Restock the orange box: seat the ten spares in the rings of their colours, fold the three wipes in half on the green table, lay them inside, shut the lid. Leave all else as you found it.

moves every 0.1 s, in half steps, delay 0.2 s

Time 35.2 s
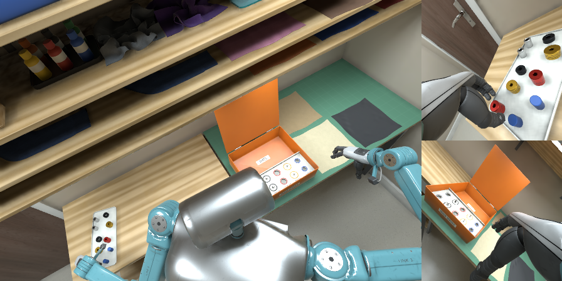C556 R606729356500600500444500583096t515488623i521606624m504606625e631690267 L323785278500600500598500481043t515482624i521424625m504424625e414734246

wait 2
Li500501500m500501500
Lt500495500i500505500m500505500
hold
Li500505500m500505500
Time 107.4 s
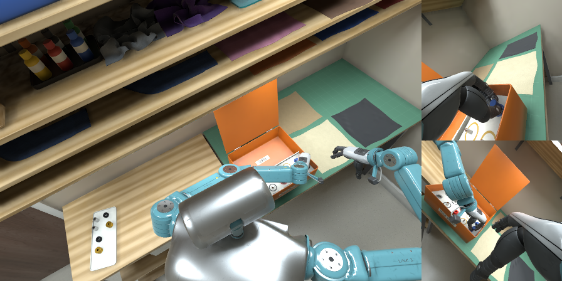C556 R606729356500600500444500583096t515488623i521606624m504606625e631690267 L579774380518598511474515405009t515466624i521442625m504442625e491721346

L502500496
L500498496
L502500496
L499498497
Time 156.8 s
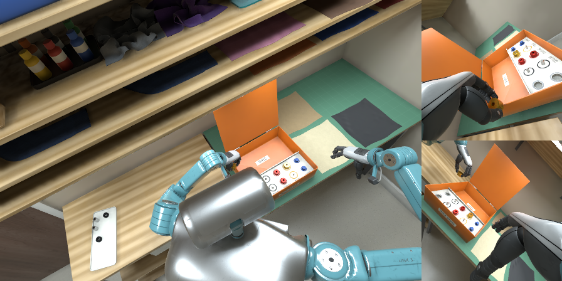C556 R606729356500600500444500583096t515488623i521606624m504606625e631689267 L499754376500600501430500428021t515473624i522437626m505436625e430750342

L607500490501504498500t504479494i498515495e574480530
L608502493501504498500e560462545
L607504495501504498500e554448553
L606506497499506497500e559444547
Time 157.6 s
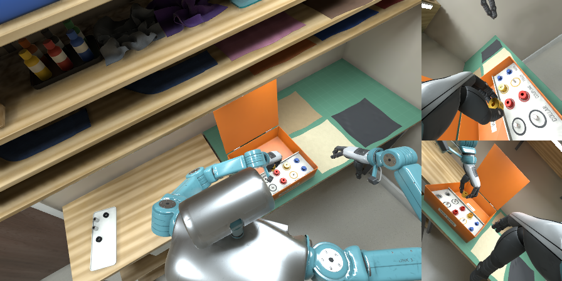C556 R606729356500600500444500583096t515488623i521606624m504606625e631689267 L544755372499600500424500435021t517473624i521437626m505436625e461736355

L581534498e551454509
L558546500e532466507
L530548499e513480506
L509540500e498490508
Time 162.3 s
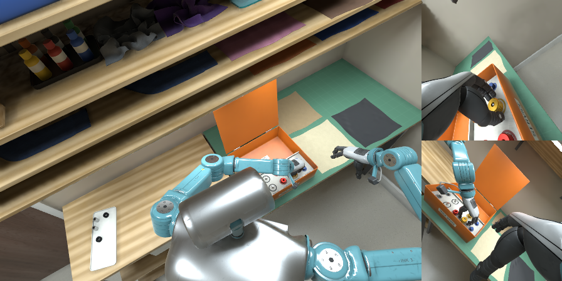C556 R606729356500600500444500583096t515488623i521606624m504606625e631689267 L565775372500600500422500437038t515480625i521426625m504427625e473722360

L469422500t500501500i500501500e472454535
L445430502e451464536
L427446504499498502500e435480533
L411468505499496502500e421492528
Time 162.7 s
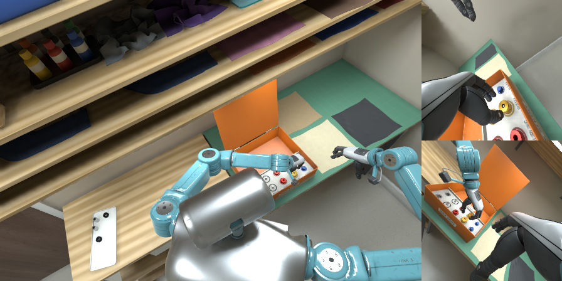C556 R606729356500600500444500583096t515488623i521606624m504606625e631689267 L562763372500600501422501437033t515476624i521428625m504428625e470715365

L404482504500494500500e413498522
L402492505500492500500e410500516
L402496505499494502500e410500511
L402498505497494501500e408500506
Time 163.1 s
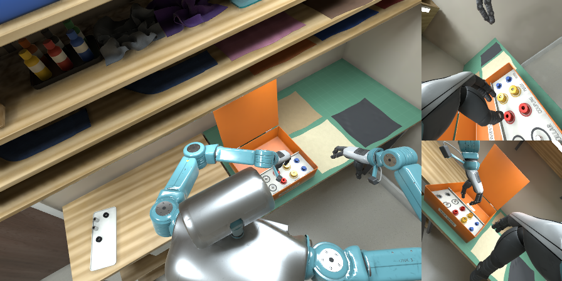C556 R606729356499600500444500583096t515488623i521606624m504606625e631689267 L542754373501600501424501434034t515478625i521428625m504428625e449713372

L400498504497494501500e405498498
L400498504499494502500e403494493
L404498504499496502500
L415500505499496502500
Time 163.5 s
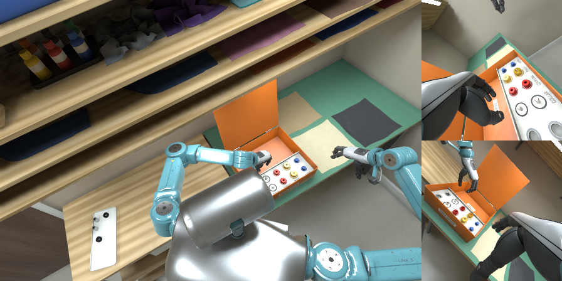C556 R606729356499600500444500583096t515488623i521606624m504606625e631689267 L524754374501600500427501431034t515478625i521428625m504428625e434712372

L427500504
L445500502500498500500
L462500501500498500500
L479500501
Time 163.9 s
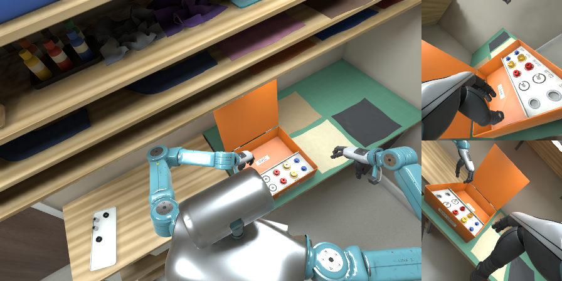C556 R606729356499600500444500583096t515488623i521606624m504606625e631689267 L506753375500600501429501429034t515478625i521428625m504428625e416711369

L493500501
hold
hold
Le502512496
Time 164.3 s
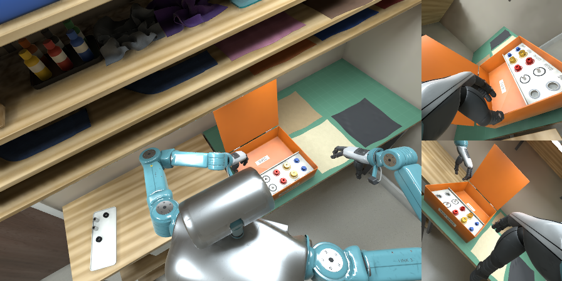C556 R606729356500600500444500583096t515488623i521606624m504606625e631689267 L501753375500600501430501429034t515478625i521428625m504428625e410710367

Le504540487
Le510564476
Le515574469
Le519574467
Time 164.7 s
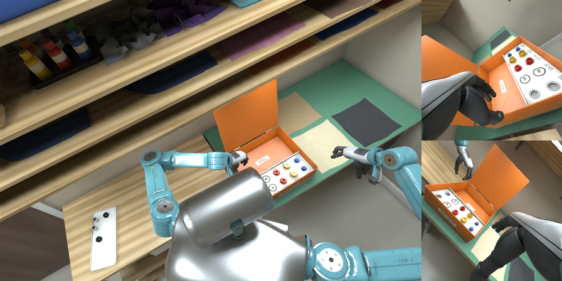C556 R606729356500600500444500583096t515488623i521606624m504606625e631689267 L501753375500600500430500429034t515478625i521428625m504428625e411717364

Le525574463
Le531574460
Le537572456
Le543570452
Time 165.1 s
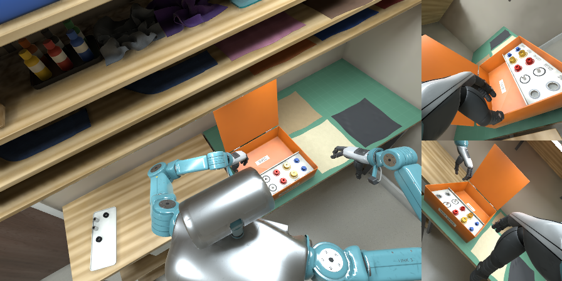C556 R606729356500600500444500583096t515488623i521606624m504606625e631689267 L501753375500600500430500429034t515478625i521428625m504428625e416733356

Le550566449
Le556562445
Le559554444
Le541534462
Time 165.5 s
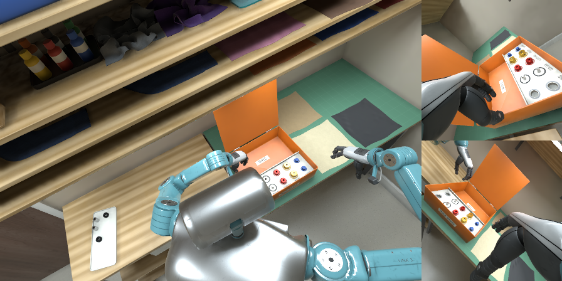C556 R606729356500600500444500583096t515488623i521606624m504606625e631689267 L501753375501600500430501429034t515478625i521428625m504428625e425747346

hold
hold
L480500510500494500500
L457500519500488500500
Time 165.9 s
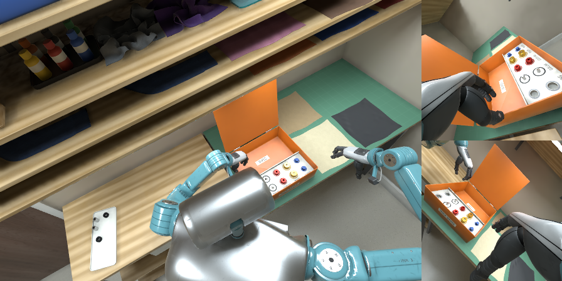C556 R606729356500600500444500583096t515488623i521606624m504606625e631689267 L501753375500600500430500429034t515478625i521428625m504428625e431752341

L430502528500480500500
L412504535500474500500
L403506535499470502500
L400506531499470502500
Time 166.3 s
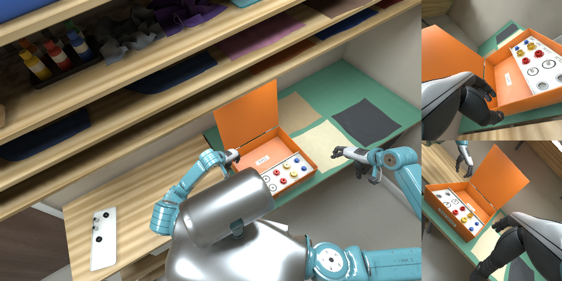C556 R606729356500600500444500583096t515488623i521606624m504606625e631689267 L488754380501600500440501420034t515478625i521428625m504428625e421751338

L398506526502470501500
L396508520502470501500
L395510513499466502500
L399512506499466502500
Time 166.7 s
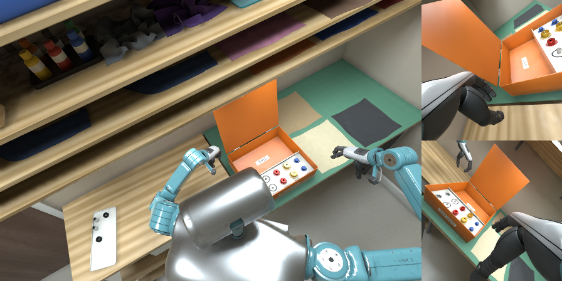C556 R606729356499600500444500583096t515488623i521606624m504606625e631689267 L469755385500600501456501410034t515478625i521428625m504428625e411750333

L402516501500464500500e459498438
L401518498502464501500e468500433
L400522495501462503500
L400526491499462502500
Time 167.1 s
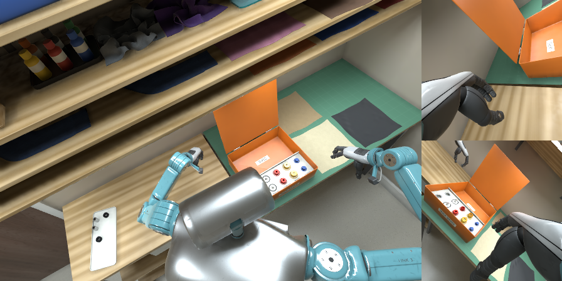C556 R606729356499600500444500583096t515488623i521606624m504606625e631689267 L445758387500600500483500401034t515478625i521428625m504428625e398748318

L401526489500462500500
L401526485500464500500
L401526480499464502500
L402524477499462502500
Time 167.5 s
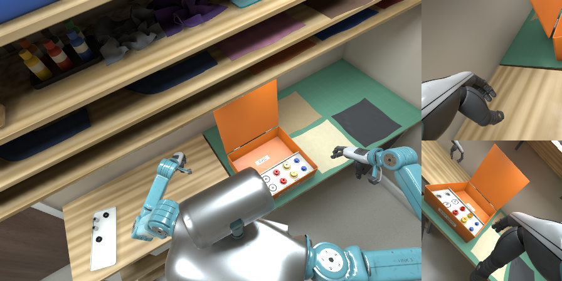C556 R606729356499600500444500583096t515488623i521606624m504606625e631689267 L426763385501600500507500400034t515478625i521428625m504428625e395748307

L405520471499462502500
L406516465499464502500
L407510459499464502500
L406506456500462500500
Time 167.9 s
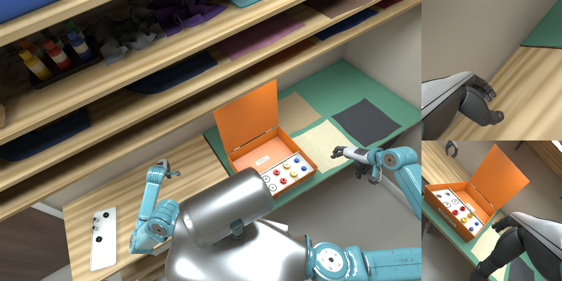C556 R606729356499600500444500583096t515488623i521606624m504606625e631689267 L403768378500600500537500407034t515478625i521428625m504428625e395748291

L406504456500462500500
L407504454499464502500
L406504451499466502500
L406502451499466502500
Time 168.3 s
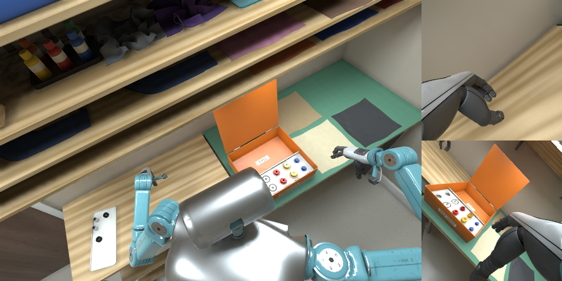C556 R606729356500600500444500583096t515488623i521606624m504606625e631689267 L386769370501600500558499418034t515478625i521428625m504428625e397747283

L406504451499464502500
L406504451499464502500
L408504451500468500500
L409504449500472500500e495488482
